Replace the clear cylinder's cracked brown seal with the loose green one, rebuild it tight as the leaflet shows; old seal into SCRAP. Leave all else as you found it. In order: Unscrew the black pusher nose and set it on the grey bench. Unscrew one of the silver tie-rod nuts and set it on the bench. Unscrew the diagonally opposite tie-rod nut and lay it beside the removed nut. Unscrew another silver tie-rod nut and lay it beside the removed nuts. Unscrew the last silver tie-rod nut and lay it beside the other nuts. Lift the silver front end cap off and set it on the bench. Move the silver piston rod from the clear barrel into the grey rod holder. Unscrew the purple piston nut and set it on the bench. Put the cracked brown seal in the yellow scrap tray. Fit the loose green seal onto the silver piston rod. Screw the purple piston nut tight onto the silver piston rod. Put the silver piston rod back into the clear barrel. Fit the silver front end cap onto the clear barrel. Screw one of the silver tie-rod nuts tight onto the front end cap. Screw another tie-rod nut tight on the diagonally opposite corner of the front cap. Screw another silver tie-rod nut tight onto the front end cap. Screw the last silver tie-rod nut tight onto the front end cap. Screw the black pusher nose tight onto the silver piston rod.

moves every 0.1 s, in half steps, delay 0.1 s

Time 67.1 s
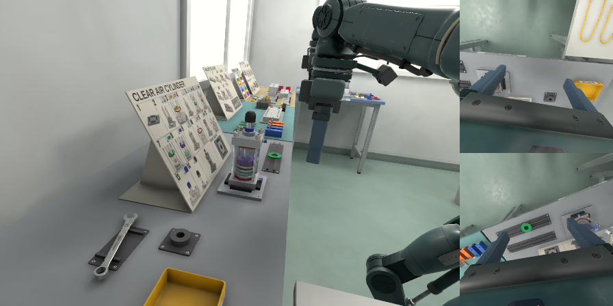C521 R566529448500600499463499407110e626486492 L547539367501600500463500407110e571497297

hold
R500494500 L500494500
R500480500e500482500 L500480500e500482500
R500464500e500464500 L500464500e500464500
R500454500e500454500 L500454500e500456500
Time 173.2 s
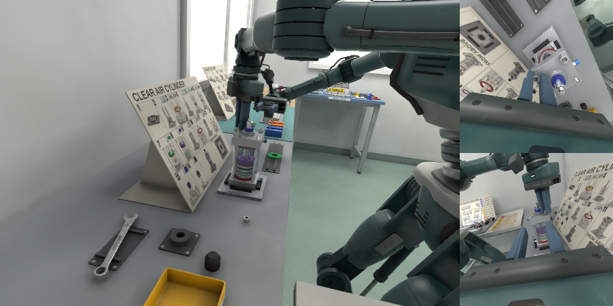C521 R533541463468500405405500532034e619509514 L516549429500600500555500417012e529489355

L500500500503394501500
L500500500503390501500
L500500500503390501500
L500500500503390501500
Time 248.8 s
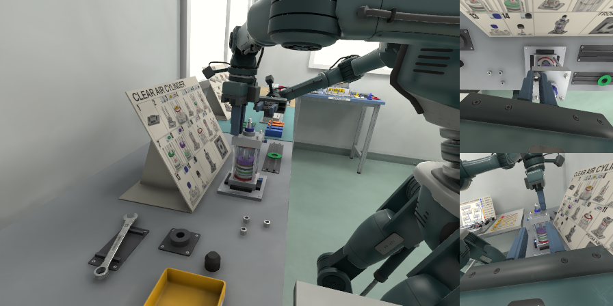C521 R533541463468500405405500532034e619508514 L512549415500600500524500597012e526485341

L500500500500386500500
L500500500500386500500
L500500500503386501500
L500500500503384501500e500490500
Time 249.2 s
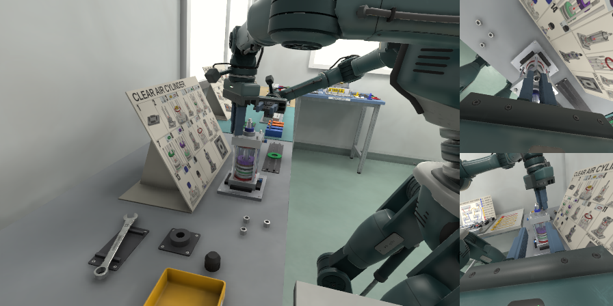C521 R533541463468500405405500532034e619508514 L512549416500600500433500574012e526485342

L500500500503384501500
L500500500502394499510
L500500500502434499509
hold
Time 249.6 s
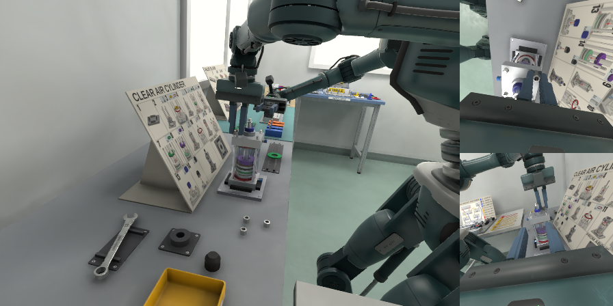C521 R533541463468500405405500532034e619508514 L512549416500600500401500514021e526483342

hold
L500500500500508500500
L500500500498546501500
L500500500498588501500
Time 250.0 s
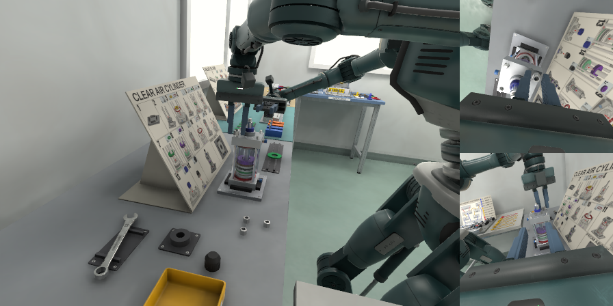C521 R533541463468500405405500532034e619508514 L512549415500600500401500517021e526483342

L500500500500606500500
L500500500500610500500
L500500500498610501500
L500500500498610501500
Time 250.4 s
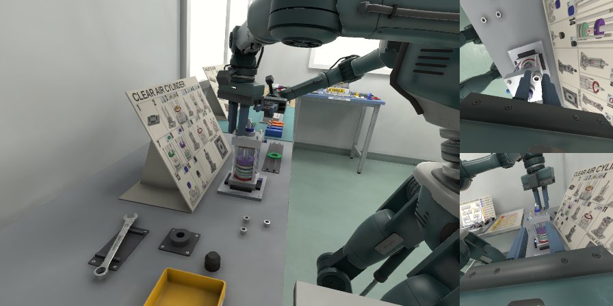C521 R533541463468500405405500532034e619508514 L512549415500600501443500582021e526484341

L500500500498608501500
L500500500498608501500
L500500500497610499500
L500500500497610499500
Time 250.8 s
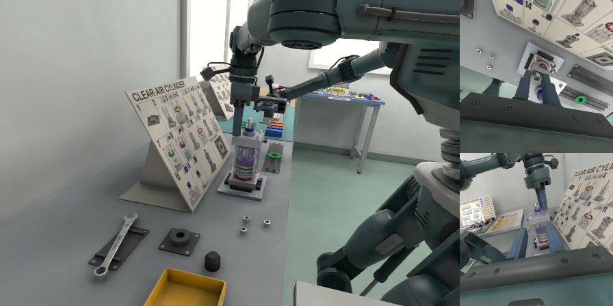C521 R533541463468500405405500532034e619508514 L512549416500600500523500597021e526485342

L500500500500608500500
L500500500500610500500
L500500500498610501500
L500500500498608501500
